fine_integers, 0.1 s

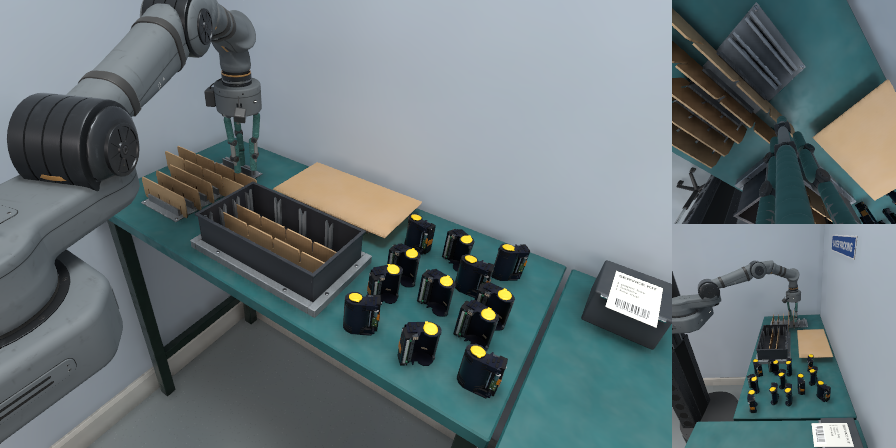R 670 252 89, 0 0 -100, 100 -1 0, 28. Base. Camera -11 -466 613, 68 45 -58, 57 -82 4
67001,25237,8937,-22343,-22070,59,2831,0,0,0

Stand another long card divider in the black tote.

67001,25237,8337,-22348,-22066,47,2832,0,2,0
